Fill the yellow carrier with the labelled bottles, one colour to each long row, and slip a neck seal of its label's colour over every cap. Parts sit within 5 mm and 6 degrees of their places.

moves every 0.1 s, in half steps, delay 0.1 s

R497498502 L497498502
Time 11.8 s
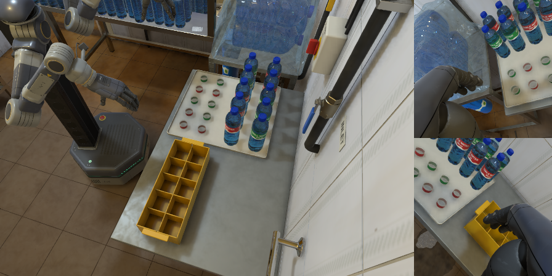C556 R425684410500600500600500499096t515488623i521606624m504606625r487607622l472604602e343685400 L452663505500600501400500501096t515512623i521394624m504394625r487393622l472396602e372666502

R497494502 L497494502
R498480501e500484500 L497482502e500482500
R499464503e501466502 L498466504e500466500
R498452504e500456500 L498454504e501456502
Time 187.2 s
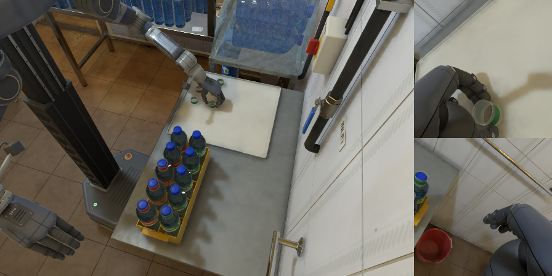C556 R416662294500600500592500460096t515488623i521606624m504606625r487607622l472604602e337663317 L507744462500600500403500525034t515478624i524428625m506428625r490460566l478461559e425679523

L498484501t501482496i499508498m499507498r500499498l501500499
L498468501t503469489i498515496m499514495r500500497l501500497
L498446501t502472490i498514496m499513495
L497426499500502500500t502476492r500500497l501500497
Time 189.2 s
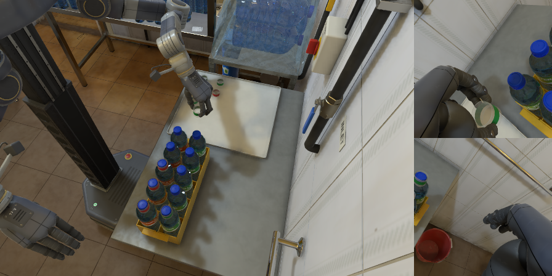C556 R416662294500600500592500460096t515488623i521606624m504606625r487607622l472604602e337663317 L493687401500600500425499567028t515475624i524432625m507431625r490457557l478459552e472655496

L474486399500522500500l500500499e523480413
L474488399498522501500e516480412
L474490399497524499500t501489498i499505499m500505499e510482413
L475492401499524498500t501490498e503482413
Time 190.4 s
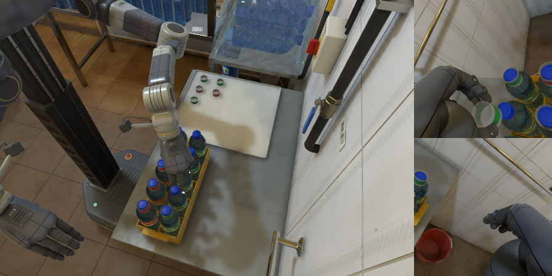C556 R416662294500600500592500460096t515488623i521606624m504606625r487607622l472604602e337663317 L478683338500600501467499594029t515476624i524432626m507430625r490458557l478459552e473643441

L497508495499502498500i500502499r500501502
Lt500494499m500503499
Lt500492499i500503499m500504499r499500500
Lt501490498i499504499m499505499r500499498l500499499
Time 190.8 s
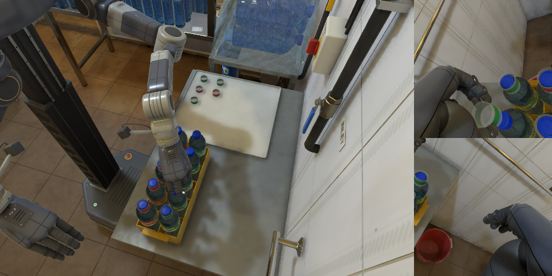C556 R416662294500600500592500460096t515488623i521606624m504606625r487607622l472604602e337663317 L477685335500600500469500595030t515476624i524432625m507430625r490459560l478460554e471644438

L499502503t501489498i499505499l500499498
L498510504t501490498r500499497
L495520503t501492498i499504499l500499498
L495526503t500493498
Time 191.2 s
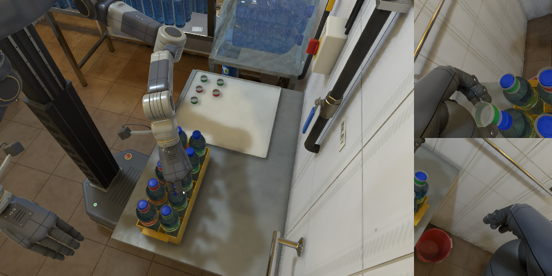C556 R416662294500600500592500460096t515488623i521606624m504606625r487607622l472604602e337663317 L477686335500600500469500595028t515475624i524432625m506430625r490458558l478459552e471645438

L498530504t500494499i500503500m501504499l501500500
L500532504
L499532503t500491498i500504499
L498530504t500492499i499503499
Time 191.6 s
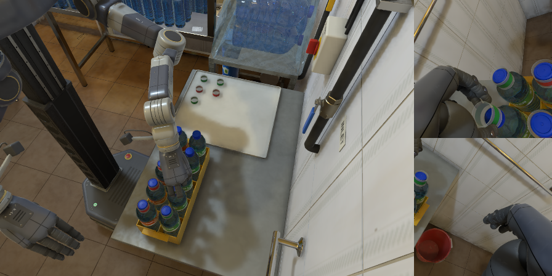C556 R416662294500600500592500460096t515488623i521606624m504606625r487607622l472604602e337663317 L477693335500600500469500595029t515476624i524432626m506431625r490457556l478458551e470648439

L498524504t500495499i499502499m500502499e497506499
L499514503t500499500i500501500m500501500
L499504503t500501500i500499500m500499500
Lt500502500i500498500m500498500
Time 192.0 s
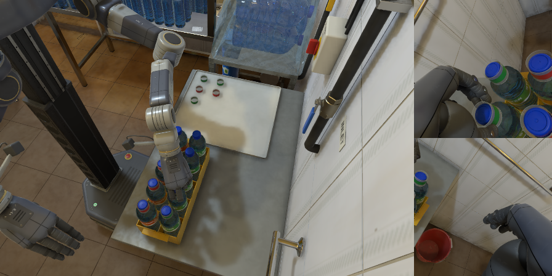C556 R416662294500600500592500460096t515488623i521606624m504606625r487607622l472604602e337663317 L477699335500600500469500595030t515476624i524432625m507430625r490457556l478458551e470650439

Lt500503500i500496500m500497500
Lt500504500i500495500m500496500
L499500503t500508500i500490500m500492500r500501502l500501502
Li500492500r500502507l501502506
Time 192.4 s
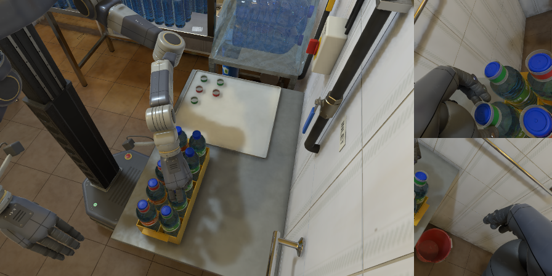C556 R416662294500600500592500460096t515488623i521606624m504606625r487607622l472604602e337663317 L477699335500600500469500595036t515479625i524428625m507427625r490457556l478458551e469650439

Lr500502506l500502505
Li500499500r500501503l500501502
L498490504r500500502l500500502
L499476505r500500502
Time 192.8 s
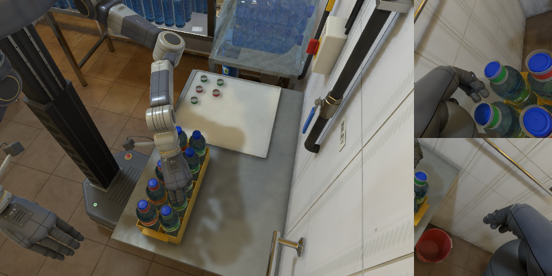C556 R416662294500600500592500460096t515488623i521606624m504606625r487607622l472604602e337663317 L477699335500600500469500595050t515485625i524420625m507420625r490460563l478461557e469650439

L500466507
L500462512500498500500r500500502l500500502
L501466530500492500500
L503474554500484500500
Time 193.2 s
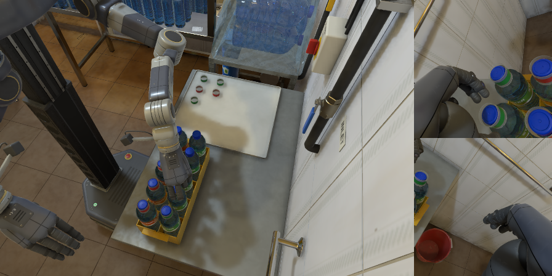C556 R416662294500600500592500460096t515488623i521606624m504606625r487607622l472604602e337663317 L477693336500600500468500595050t515486625i524421625m507420625r490460565l478461559e471648439

L505482580500478500500e526502561
L506490598501474502500l501500500e525508576
L507496607501470502500e518514580
L508498609500468500500e510520582
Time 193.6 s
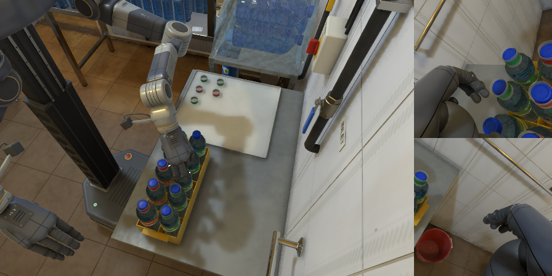C556 R416662294500600500592500460096t515488623i521606624m504606625r487607622l472604602e337663317 L478689351500600500454500589050t515486625i524421625m507420625r490460566l478461560e476649453

L508500609500470500500e505518580
L507502607503470501500e501516578
L507502607503470501500e496516576
L508502609503470501500e490518578
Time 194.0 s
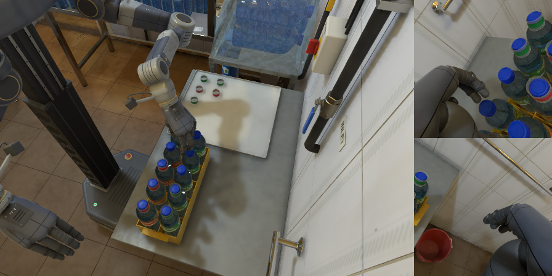C556 R416662294500600500592500460096t515488623i521606624m504606625r487607622l472604602e337663317 L480689375500600499434501575050t515486625i524421625m507420625r490460566l479461560e477653472

L508504609501468502500e483518579
L506506610501468502500e477518580
L508508609503470501500e470518580
L508512609503470501500e463518579
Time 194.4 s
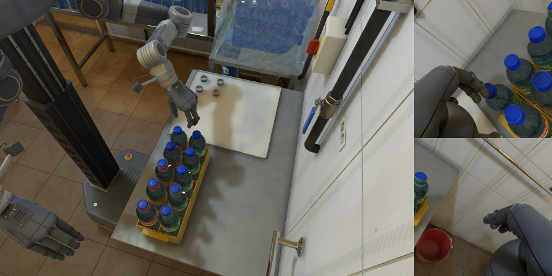C556 R416662294500600500592500460096t515488623i521606624m504606625r487607622l472604602e337663317 L481689398500600499418501557050t515486625i524421625m507420625r490460566l479461560e473658490

L507516607503470501500e457518581
L507518607502470499500e449516580
L507522604500470500500e439514579
L507526604501470502500e431514577
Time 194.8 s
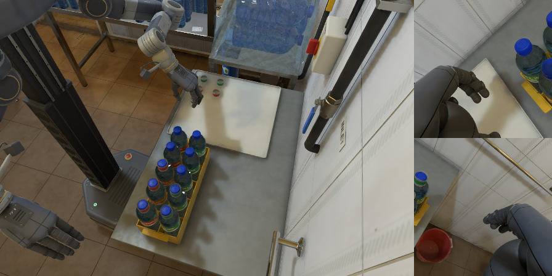C556 R416662294500600500592500460096t515488623i521606624m504606625r487607622l472604602e337663317 L483692422500600500407501537050t515486625i524421625m507420625r490460566l479461560e463662508

L506530603503470501500e425512571
L507536600502470499500e418508566
L506546594500472500500e412506560
L506554591501474502500e414502552
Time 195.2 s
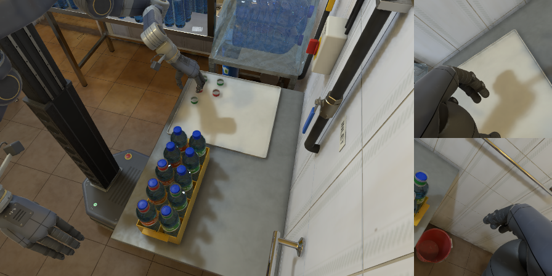C556 R416661294500600500592500460096t515488623i521606624m504606625r487607622l472604602e337663317 L485699444500600500401500514050t515486625i524421625m507420625r490460566l479461560e445664525

L506564582500476500500e418502538
L504576571500480500500
L503582556500484500500
L502584540502488499500e466508506
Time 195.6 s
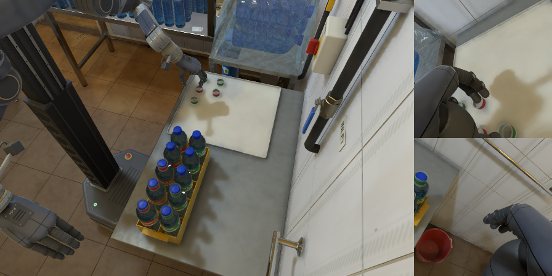C556 R416661294500600500592500460096t515488623i521606624m504606625r487607622l472604602e337663317 L486714462500600499400500497050t515486625i524421625m507420625r490460566l479461560e427665534

L501578522e500494504
L500566512500498500500e507496500
L499550505e501508495
L498534504e497510495
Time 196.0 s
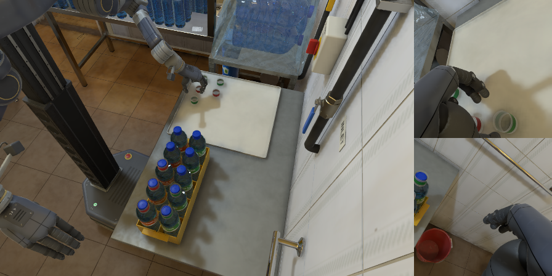C556 R416662294500600500592500460096t515488623i521606624m504606625r487607622l472604602e337663317 L487731468500600500400500491050t515486625i524421625m507420625r490460566l479461560e423666535

L498518501
hold
L498500501
hold
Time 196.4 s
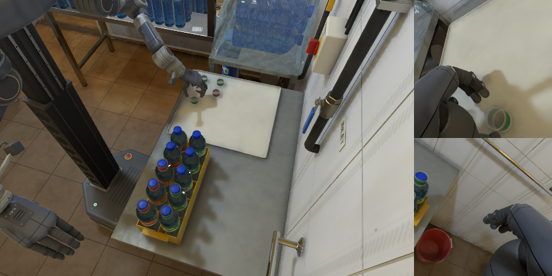C556 R416662294500600500592500460096t515488623i521606624m504606625r487607622l472604602e337663317 L487736468500600500400500491050t515486625i524421625m507420625r490460566l479461560e423667534

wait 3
L498498501
hold
L500498500
hold
L498500501
L498502501
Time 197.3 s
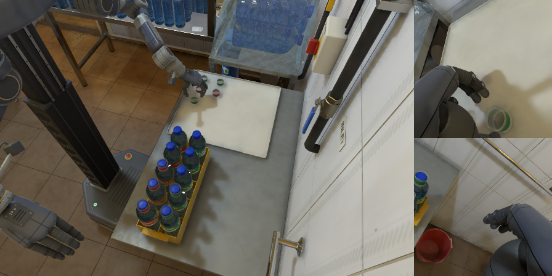C556 R416662294500600500592500460096t515488623i521606624m504606625r487607622l472604602e337663317 L487736468500600500400500491050t515486625i524421625m507420625r490460566l479461560e423667534

L497510502
L497518502
L497526502
L497532502t500495500i500505500m500505500
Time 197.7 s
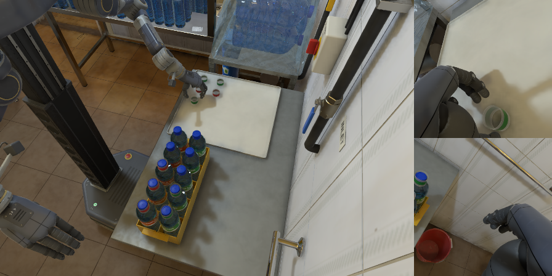C556 R416662294500600500592500460096t515488623i521606624m504606625r487607622l472604602e337663317 L487739468500600500400500491050t515486625i524421625m507420625r490460566l479461560e423668533

L499526503t500492500i500508500m500508500
L499518503t501487498i499506499m499506499r500500499l500500499
L498508501t500497500i500503500m500503500r500500501l500501500
Lt500497500i500504500m500505500
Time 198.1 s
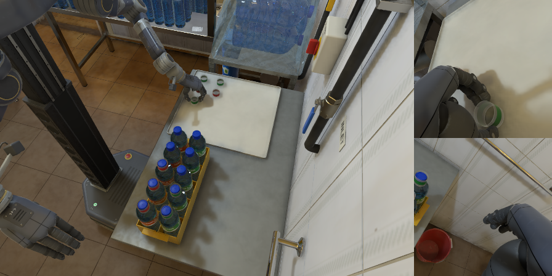C556 R416662294500600500592500460096t515488623i521606624m504606625r487607622l472604602e337663317 L486744468500600500400500491033t515476624i523428625m506427625r490460565l479461559e422670532

Lr500500501
L498496501t501492499i499504500m500504499r500500499l500499500
L498484501t502475492i499511497m499510496r500500497l500499498
L499468503t504465486i498516495m499515493l501500497
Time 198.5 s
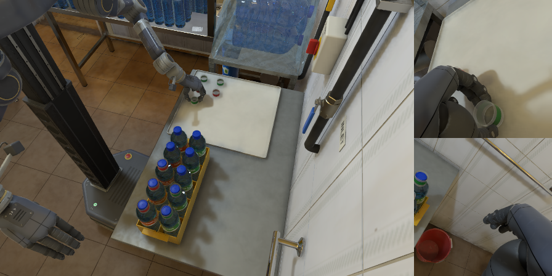C556 R416662294500600500592500460096t515488623i521606624m504606625r487607622l472604602e337663317 L486744468500600500400500491030t515475624i524430625m506431625r490460566l479461559e422670532

L498446501t503473490i498514496m499512495r500500497l501500497
L498428497t502478493i498513497m500511497r500500497l501499497
L498412489500504500500t501482495i498512497m501509498r500500497l501500497e523470512
L497402479500508500500t501485496i499510498m501508498r500500497l500500498e535468508
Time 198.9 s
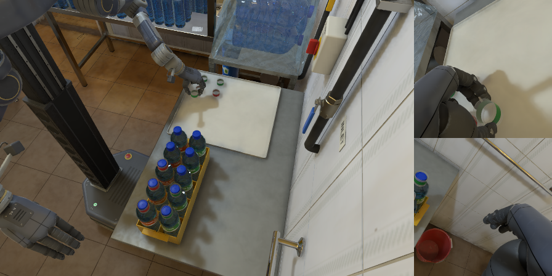C556 R416662294500600500592500460096t515488623i521606624m504606625r487607622l472604602e337663317 L486730468500600500400500491027t515473624i524430625m505432625r490460562l479460555e422667534

L495404464500512500500t501489497i499508498m500506498r500500497l500500498e545476497
L496410449500516500500t500492498i499506499m500504499l500500498e557484488
L495418436500520500500t500494499i499505499m500503499r500499497l500499498e571488475
L495428427500524500500t500494499m500502499e580490463
